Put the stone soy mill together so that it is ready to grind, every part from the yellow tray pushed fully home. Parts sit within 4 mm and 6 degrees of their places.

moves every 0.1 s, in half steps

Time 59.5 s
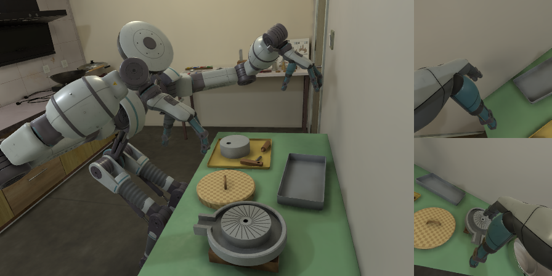C525 R472599446499600500591501459119t521486652i530630654m506630655e348587418 L595597558500600499409500541119t522514652i530370654m506370654e547600666

hold
B498500506
B493500521
B488500537
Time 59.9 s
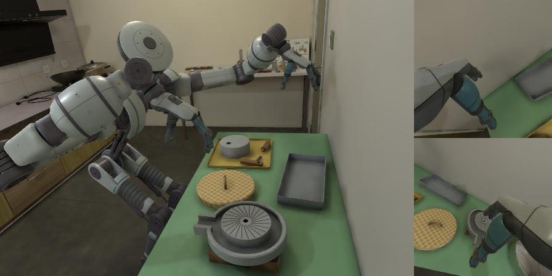C525 R476600449499600500593501462119t521486652i530630654m506630655e351587417 L595597565500600500407500538119t522514652i530370654m506370654e545600670

B486501544
B488501536
B494500518
hold
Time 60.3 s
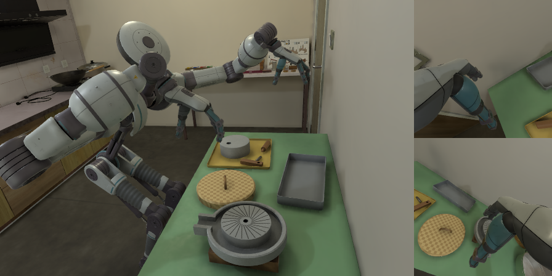C525 R483599460499600499596501470119t521486652i530630654m506630655e364587416 L592597587500600499405501530119t522514652i530370654m506370654e531600687

hold
hold
hold
hold
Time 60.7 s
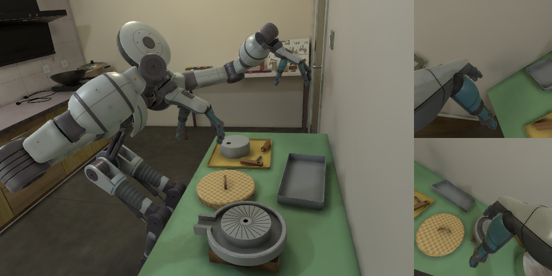C525 R483599459499600500595501470119t521486652i530630654m506630655e364587416 L592597584500600500405500530119t522514652i530370654m506370654e532600686

hold
hold
hold
hold
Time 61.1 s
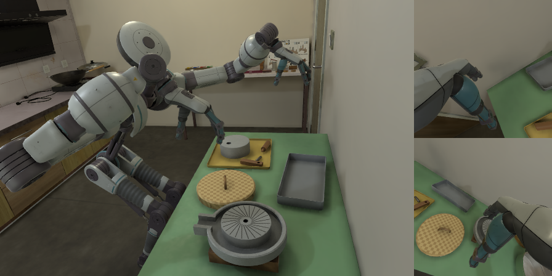C525 R483599459499600500595501470119t521486652i530630654m506630655e364587416 L592597584500600500405500530119t522514652i530370654m506370654e532600686

hold
Rm500499500
Ri497500500m500482500
Ri494500500m500450485
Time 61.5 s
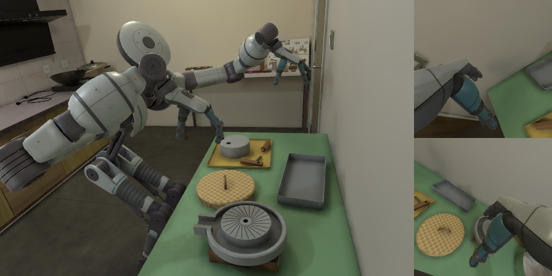C525 R483599459499600500595501470117t521486652i528629654m506619655e364587416 L592597584500600499405500530119t522514652i530370654m506370654e532600686

Ri493500499m502433457
Ri495500499m503447443
Rm503476456
hold
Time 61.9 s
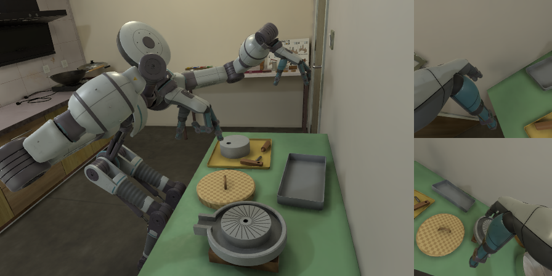C525 R483599459499600500595501470086t521486652i522629653m509555596e364587416 L592597585500600499405500530119t522514652i530370654m506370654e532600686

Rm500499494
hold
R502502504t500503501i499490502
R506508508500502500500t500506501i499486502
R514518516502504499500t500509501i500485501
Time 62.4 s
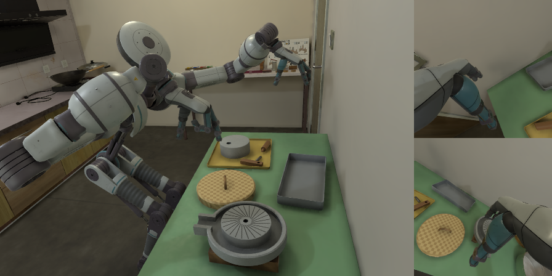C525 R483600460499600500595501470078t522489653i521620654m508555594e364586416 L592597584500600500405500530119t522514652i530370654m506370654e532600686

R523528525502504499500t500510500i500488500
R531540536502506499500t500510500i500490500
R540546547503508496500t500511500i500490496
R544552556503510496500t500511500i501489490
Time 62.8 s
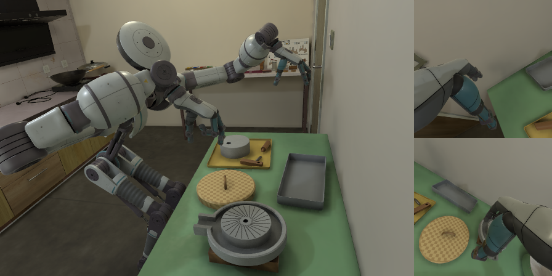C525 R489607466500600501594500465058t522502653i521605654m508555594e366573418 L592597584500600500405500530119t522514652i530370654m506370654e532600686

R549554561503512496500t500510499i502490485
R549556565505512496500t500510494i503491485
R551554566505510496500t501511487i502491491e583406525
R549554565505510496500t502511481i501491496e594418526
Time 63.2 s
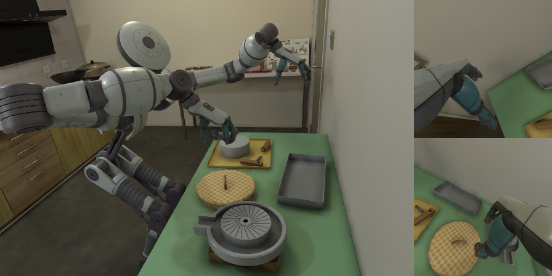C525 R499618479501600503591500458036t522517647i525591636m508555594e379549423 L592597585500600500405500530119t522514652i530370654m506370654e532600686

R550554565504510494500t502509486i501497499e605426530
R550552567504512494500t501508493i501496500e616434534
R550554567505512496500t500509498
R550552567505510496500t500500502i500497499m500500499
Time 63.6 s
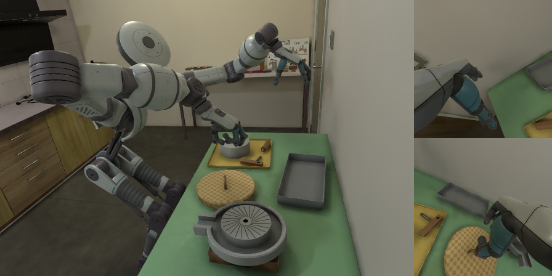C525 R509629493504600504587498451021t524528634i526585635m508555594e403534430 L592597584500600500405500530119t522514652i530370654m506370654e532600686

R550554565503510496500t500495500i500499500
R550552565503510496500t500497499
R549552565505510496500t500504498
R546552565505510496500t500503499e619510546
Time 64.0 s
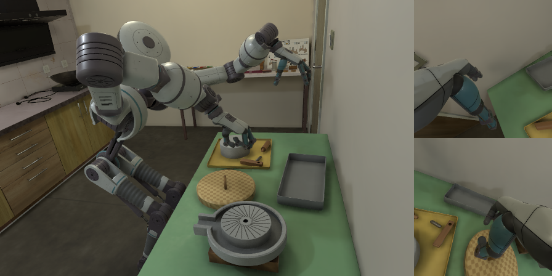C525 R519639504506600506584498445023t524526634i526584635m508555593e430529440 L592597584500600500405500530119t522514652i530370654m506370654e532600686

R545554563503510496500t500505500e617544527
R547554562503510496500t500502500i500497499e613582506
R548556559505512496500t501507498i501492497m500500497e606608494
R548556559505512496500t500501500i499500500m500500501e600622497
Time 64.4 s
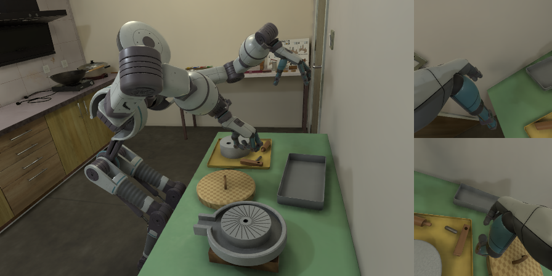C525 R528650518509599507579497439017t524531633i526582635m508555593e453543444 L592597585500600500405500530119t522514652i530370654m506370654e532600686

R543558559503510496500t500501501i500503501m500500501e594632502
R539554555503510496500e581626508
R533548546503508496500e562610509
R528538535503506496500e544606504
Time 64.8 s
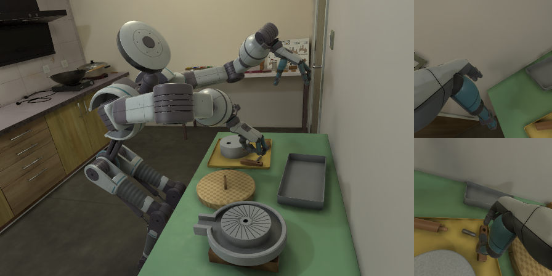C525 R538662531512599508574497432016t524533634i526584635m508555593e470568445 L592597585500600499405500530119t522514652i530370654m506370654e532600686

R518528525501504497500e527600496
R512514512501502497500e511570495
R503508505e502534495
hold
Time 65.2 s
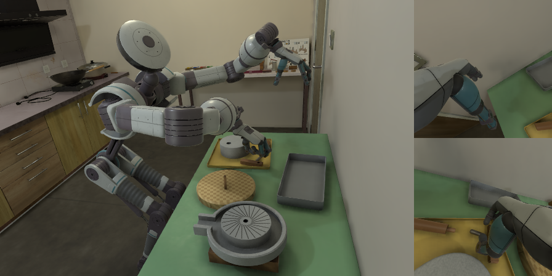C525 R541666534513599509572497431016t524533634i526584635m508555593e474582445 L592596584500600499405500530119t522514652i530370654m506370654e532599686

hold
hold
hold
R500508500t500501499i500499500
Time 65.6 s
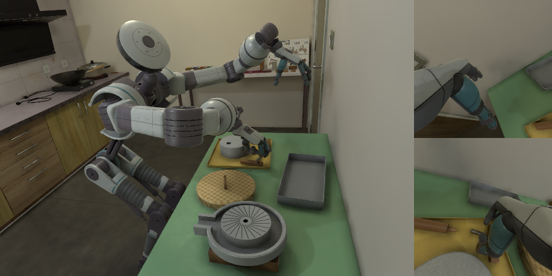C525 R541666534513599509572497431016t524533634i526584635m508555593e474583445 L592597584500600499405500530119t522514652i530370654m506370654e532599686

R500516500t500504499i500496500e502518499
R501526502t500504499i500497499m500500499e503528496
R501528502t500501500i500499500m500499500e504532498
R500524500t500499500i500499500
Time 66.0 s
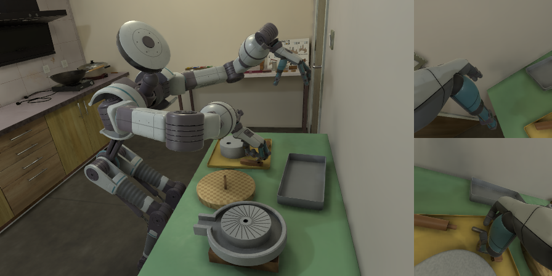C525 R541671534513599509572497431011t524536633i526581635m508554592e475587445 L592597584500600500405500530119t522514652i530370654m506370654e532600686

R500514500t500503498i501494498m500500498
Rt500499500i500499500m500501500
Rt500501500i500499500
Rt500499501i500502501
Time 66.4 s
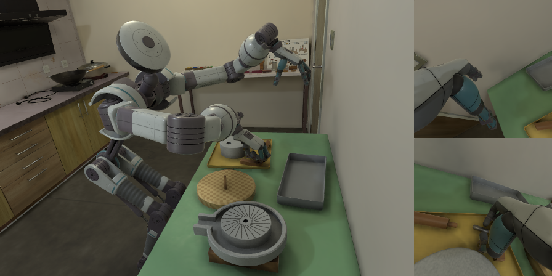C525 R541672534513599509572496431010t524537633i526579635m508555593e475589445 L592597584500600499405500530119t522514652i530370654m506370654e532599686

Rt500500501i500501501m500500501
hold
R500502500
hold
R498504501
hold
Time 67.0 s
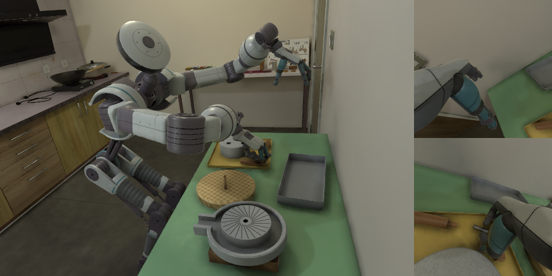C525 R541673534513599509572496431011t524536633i526579635m508555593e475589445 L592597584500600499405500530119t522514652i530370654m506370654e532600686

R500502500
R500502500t500502500i500498500
R500502500t500505500i500495500
hold
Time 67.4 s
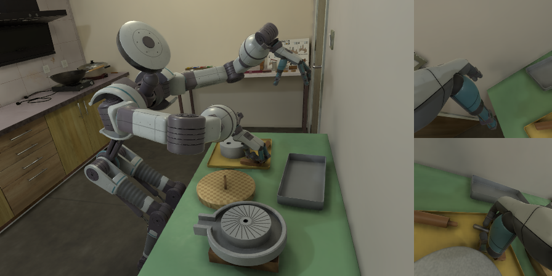C525 R541673534513599509572496431008t524538633i526578635m508555593e475589445 L592597584500600499405500530119t522514652i530370654m506370654e532600686

Ri501495500
Rt500502500i501495500
Rt500502500i501495500
Rt500503500i500498500
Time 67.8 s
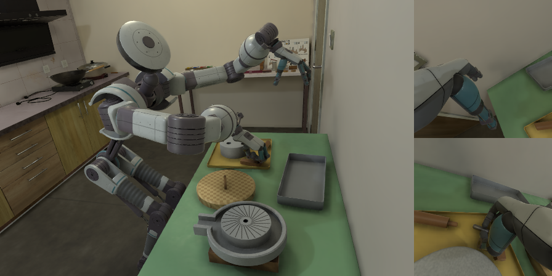C525 R541673534513599509572496431001t524542633i527572636m508555593e475589445 L592597584500600499405500530119t522514652i530370654m506370654e532600686

R500502500t500500499i500499499m500500499
Rt500502498i500497498m500500496
hold
R500502500t500503499i500496499m500500496
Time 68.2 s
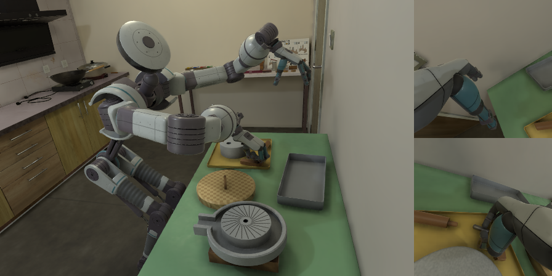C525 R541674534513599509572496431001t524542633i527571635m509555590e475589445 L592597585500600499405500530119t522514652i530370654m506370654e532600686

R500502500m500500496
Rm500500496
R500504500m500500496
Rm500500496
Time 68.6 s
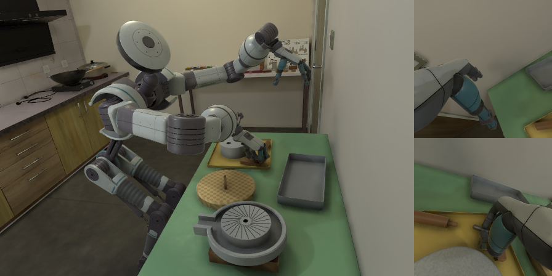C525 R541674534513599509572496431000t524542633i527570635m509555585e475589445 L592597585500600499405500530119t522514652i530370654m506370654e532600686

hold
R500502500m500500497
hold
hold
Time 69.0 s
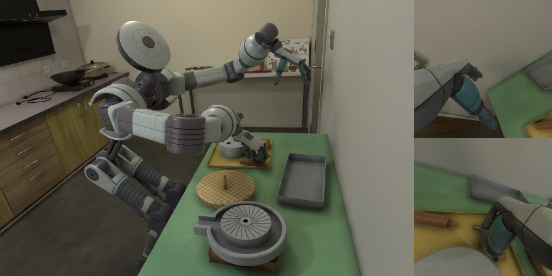C525 R541674534513599509572496431000t524542633i527570635m509555581e475589445 L592597585500600499405500530119t522514652i530370654m506370654e532600686

R500498500e498508496
R500492500
R499484498
R499470494496498500500
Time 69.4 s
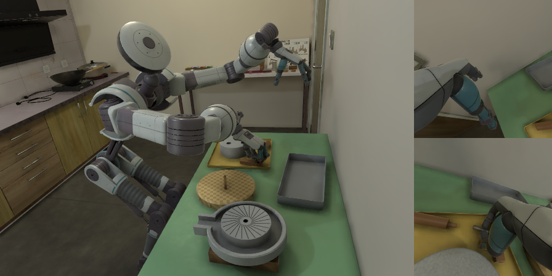C525 R541671534513599508572496431000t524542633i527570636m509555581e475590445 L593597584500600499405500530119t522514652i530370654m506370654e532600686

R496456482489496501500
R493444470483492501500t501504499i501496498
R489436454476488505500
R486434442469484506500e467444482
